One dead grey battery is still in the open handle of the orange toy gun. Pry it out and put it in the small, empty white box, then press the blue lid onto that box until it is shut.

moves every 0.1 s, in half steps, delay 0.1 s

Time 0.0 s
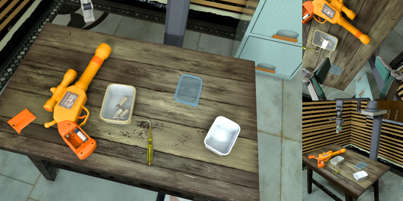C558 R460606391497600499469500595096e463477411

hold
R500502497
R500508490498506499500
R498518479498514499500e499518480
R496530463497524498500e502530465
R494542449495532497500e505540455
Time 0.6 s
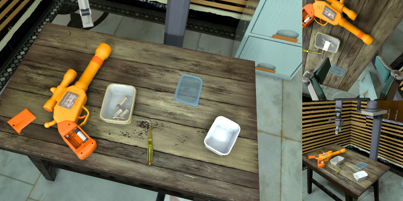C558 R459610386499600498479502598096e463481407

R493552437492538497500e508552447
R491560425490544500500e515560437
R491566418489548502500e524568431
R493570412488550504500e532574430
R492572409484548506500e541578431
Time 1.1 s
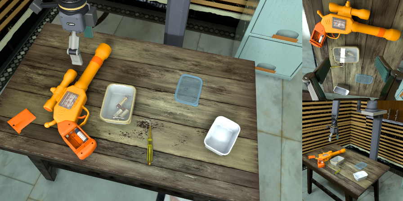C558 R457628365497599490522510597096e467500391

R495570409483546507500e550578435
R497562413482544509500
R500556420480538508500
R503548429480532508500
R505538440483526507500
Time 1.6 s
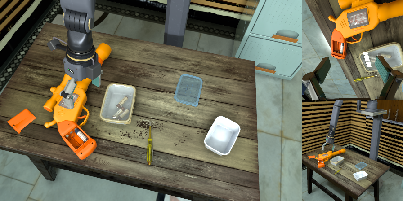C558 R457645342484596477556528578096e481520376

R506528453487520505500e538542480
R506518467489514505500e524530490
R504510483493508503500e513516495
R502504494
hold
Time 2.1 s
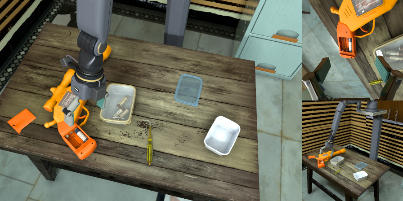C558 R458650334479594472563535569096e487527373

hold
R495516494501500498460
R491534489504502498460
R491540489504502498460
R491538489504500498500
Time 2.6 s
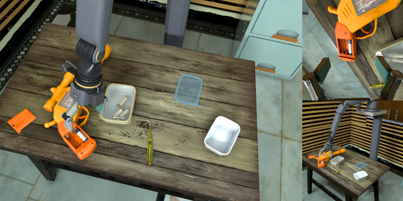C558 R457656332480594474565533569095e488535375

R491536489504500498500
R491536489504500498460
R492532490501500498460
R493528493500500500460
R495526494
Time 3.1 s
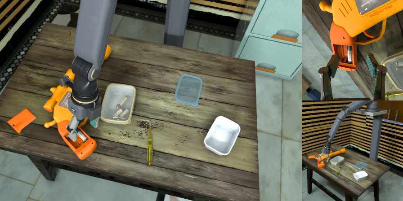C558 R454665329481596477565530570055e489550379

R496522495
R498512496
hold
hold
R500500500500500500485
hold
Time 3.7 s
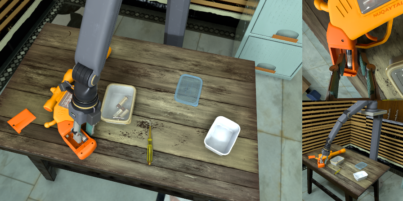C558 R454668329481595477565530570033e490556382

hold
hold
hold
hold
hold
hold
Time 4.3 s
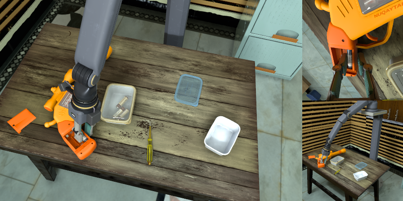C558 R454668329481595477565530570023e490556382

R500502503500500500493
R498502513500500500504
R496500527
R495500531
R494502530
R494502530
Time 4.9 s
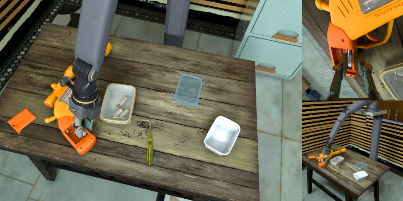C558 R453668334480595477565530570023e487551381

R497500529498502499510
R499500516
R499502504501500498500
R500500500
hold
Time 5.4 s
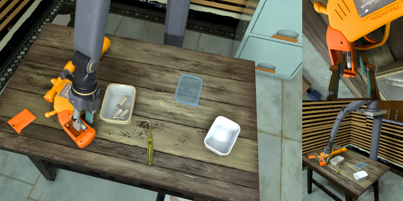C558 R452668339481595477565530570033e484549381

hold
hold
R502500494508500496500
R504500491516502491500
R504500491517502490500
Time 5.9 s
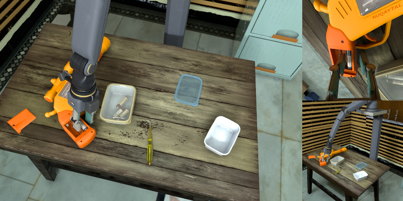C558 R453668338484597483566523571033e486551381

R504498491517502490500
R503498495
R502500497504500498500
hold
R500500500500500500488
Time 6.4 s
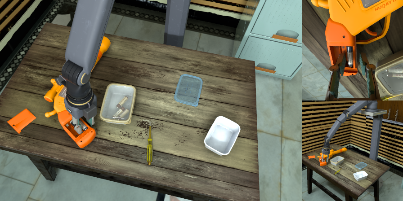C558 R453668336489599491568514572033e488557384

hold
R500500500
hold
hold
hold
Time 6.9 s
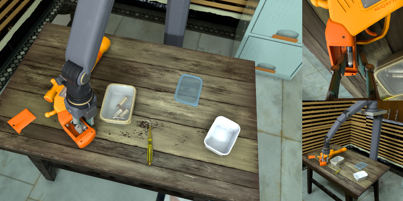C558 R453668336489599491568514572024e488557383

hold
R502502501500500500497
hold
hold
R500502500497500500500
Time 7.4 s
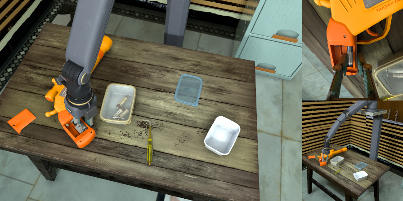C558 R453668336488599491568515572023e488556383

R500502503485500504500
R499502504472498509500
R501500506465498512500
R501500506464498514507
R501500506465498515500
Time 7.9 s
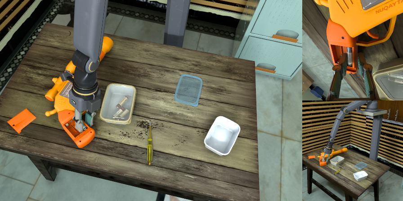C558 R453668337480592466564539566024e480547383

R502500504468498514510e468510529
R502500501480498508509e483512520
R500500500492500501500
hold
hold
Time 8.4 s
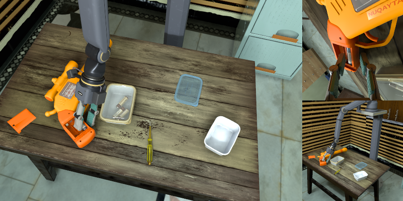C558 R454668337474583451561553559033e476549388

hold
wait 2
R498500499512500496500
R498502499523502492500
R500502497527504489500
R498500496527504489500
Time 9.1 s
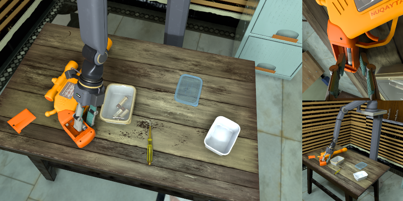C558 R453668337478590461564543564033e480548384

R498500496527504489500
R500500497527504489500
R500500497527504489500
R500502497524502490500
R503502500515500493500
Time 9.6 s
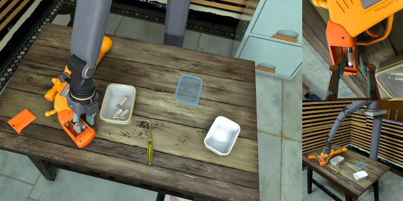C558 R453668336486598486569519570033e488555382

R502500501
hold
R498500499499500502487
hold
hold
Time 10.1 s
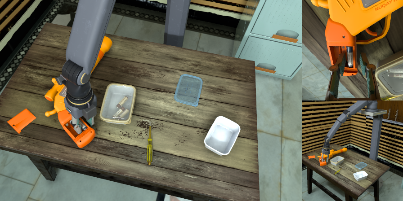C558 R453668336488599490569515570033e488557383

hold
hold
hold
hold
hold
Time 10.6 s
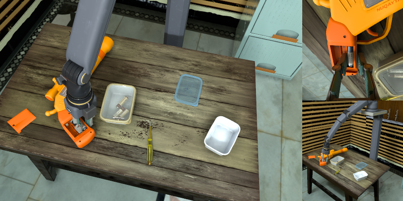C558 R453668336488599490569516570024e488556383

R500500503498500499495
R500500503485500504500
R499500504472500512500
R501500506465498515500
R501500506465498515500
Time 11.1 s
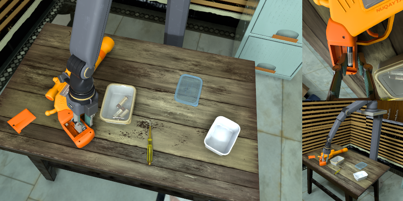C558 R453668337482595475568530567024e483548382

R502500504466498513500
R500500503466498513510e462514537
R500500500479498510508e478514524
Re493508510
hold
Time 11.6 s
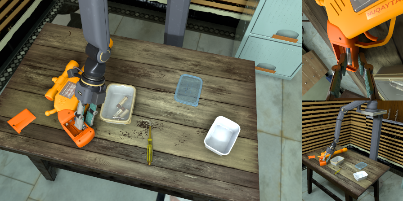C558 R453667337473583452562553557026e475549388

hold
hold
hold
hold
R498502499511502495500
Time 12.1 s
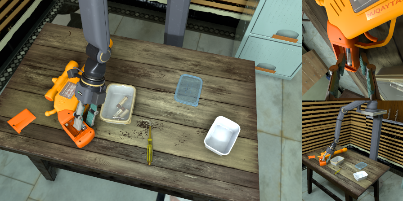C558 R453668337473583452562553557033e475549388

R498502499521502490500
R500500497527502489500
R500500497528502488500
R498500496527502489500
R498502496527502489500
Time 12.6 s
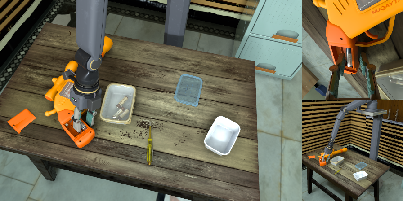C558 R453668337481595474568532566033e484549381

R500502497527502489500
R501500498524502490500
R501500498515502493500
R500500500
hold
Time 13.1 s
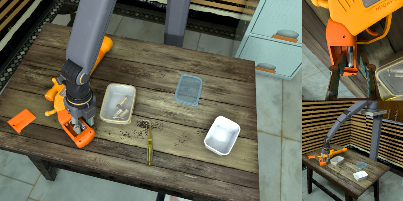C558 R453668336488599490571515569033e489557383

R500500500500500500487
hold
hold
hold
hold
hold
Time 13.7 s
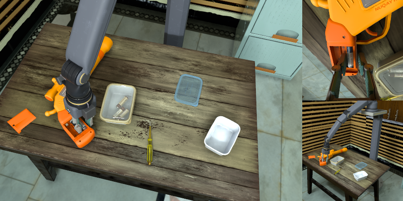C558 R453668336488599490570515569024e489557383

R499500502499500502500
R499500502485498507495
R499500504470498511500
R503500507465498515500
R503500507465498515500
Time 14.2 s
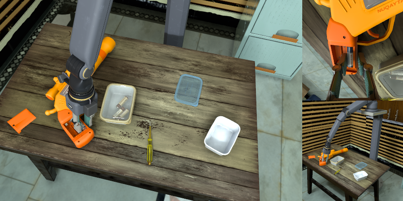C558 R452668337482595475568530567025e484548381

R502502504465498515500e445504540
R500502503466498513510e454518546
R500502500480498508506e473518532
R500504500493500503500e491510513
Re499506504
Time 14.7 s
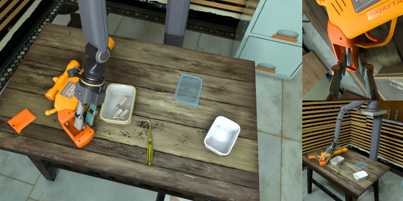C558 R453667337473583452563553557027e474549389

hold
R497500500
hold
hold
hold
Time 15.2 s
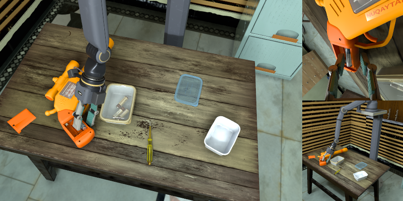C558 R453668338473583452563553556034e474550390

hold
hold
hold
R498502499511500495500
R498502499521502490500
R500500497525502488500
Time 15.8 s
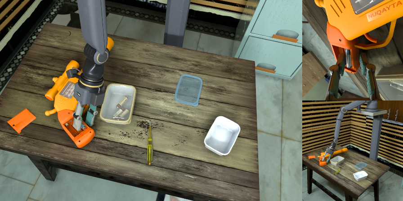C558 R453668337476588459565546560033e476548387

R501502496528502488500
R499500494527502489500
R501500496527502489500
R500502497527502489500
R501500498524502490500
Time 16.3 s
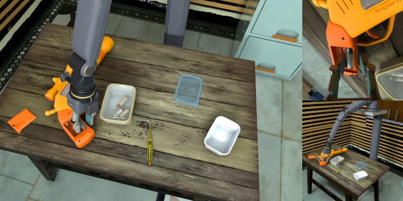C558 R452668336485597483570522568033e488553381

R502500501515502493500
hold
hold
R500500500500500500488
hold
hold
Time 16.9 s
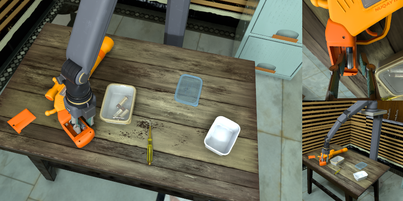C558 R453668336488599490571516568033e489557383

hold
hold
hold
R499502502497500500495
R500502503485500507500
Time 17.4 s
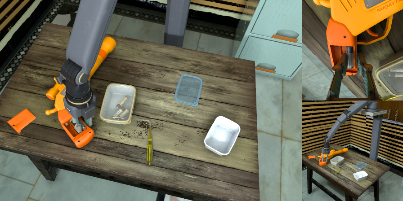C558 R453668336488599489571516569024e489556382

R499502504472500512500
R501502506465498515500
R501502508465498515500
R503502507465498515500e435506552
R502502504468498514507
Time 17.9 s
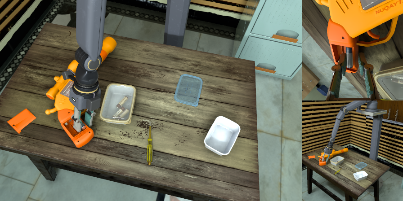C558 R453667337477590463567543561027e476548387

R502504501480498508500
hold
R500506500498500499500
hold
hold
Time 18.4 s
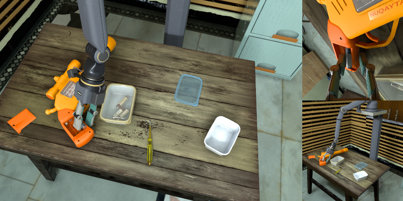C558 R453668338473583452564553556033e472551391

hold
hold
R502484501504500498500
R503470502511502495491
R502476497518502491500
R501490491526502487500
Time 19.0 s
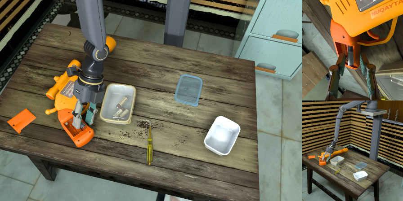C558 R453664338475587457566548558033e474544387

R500496490529502486500
R501496488526504487500
R499498487526504487500
R501500488526502487500
R504506491524502490500
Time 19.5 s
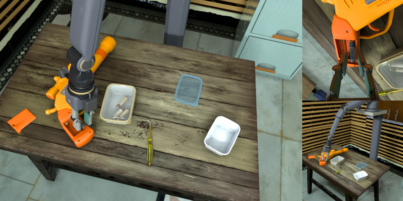C558 R453663335487597481572522566024e488547378

R503510495518502491500
R503508500511500495500
R500504500503500500485
hold
R500504500
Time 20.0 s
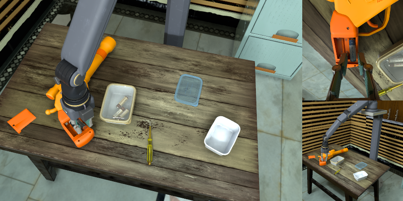C558 R454664334492599493574511567024e490556382

hold
hold
hold
hold
R499502502500500500495
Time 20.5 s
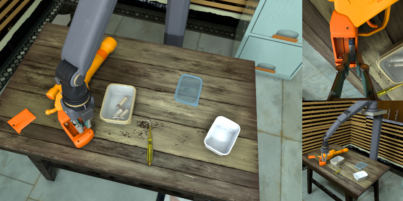C558 R454664333492599493574511567013e490556382

hold
hold
hold
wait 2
R499486502492500504500
R499470502486498510500
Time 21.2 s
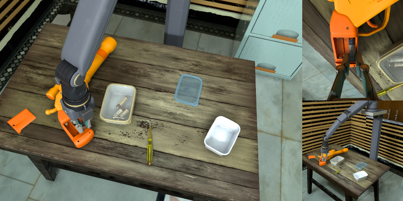C558 R453663334490599491573513567013e490552380

R503460502486498512500
R522456503486490512500
R549450503485476514500
R577460505491464513500
R599480505496454509500
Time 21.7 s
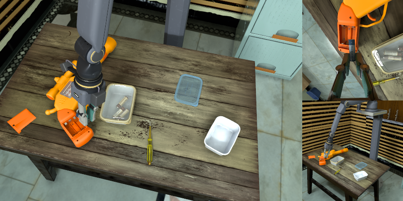C558 R464651334481595475558532575013e490527372

R607490504500450507500
R607492504501450506500
R609492505501450506500
R607494504503452507500
R607496504505452511500
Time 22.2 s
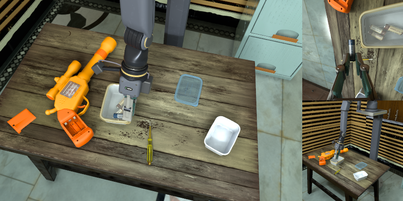C558 R494648335489594468514534593013e501521368

R607498504506452512500
R607498504507452515500
R607500504507452515500
R607502504507454517500
R606504505509454518500
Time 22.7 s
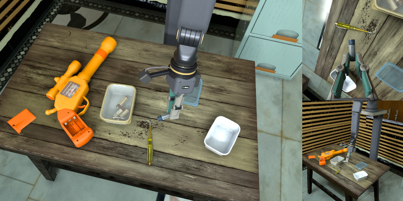C558 R524648337490595469466526590013e533520365

R604504504508454520500
R607506504510454521500
R609506505508452523500
R606506505508454523500
R593506504506460519500
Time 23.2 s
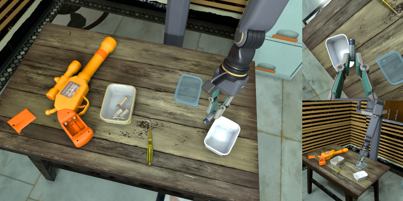C558 R554649338484594471426507566013e571526380

R574504503505468513500
R544504504504480508500
R516502501
hold
hold
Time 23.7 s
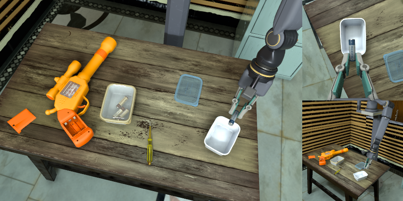C558 R564650339482594471416500554013e580530388

R488526486
R478554472
R477570470
R482572473
R487558481
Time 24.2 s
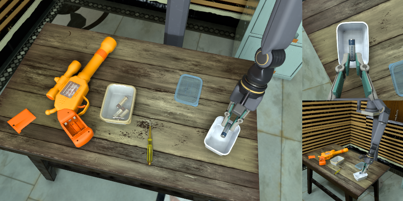C558 R560664333481594472416500554013e572546386

R491540489498500499510
R496522495
hold
R498500499500500500500
hold
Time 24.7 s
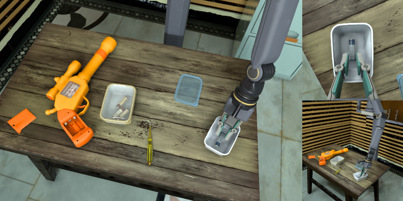C558 R558670331482594471416500554023e568553387

hold
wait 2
R504474508
R510448517
R511434527500498497500
R503434541499496494540
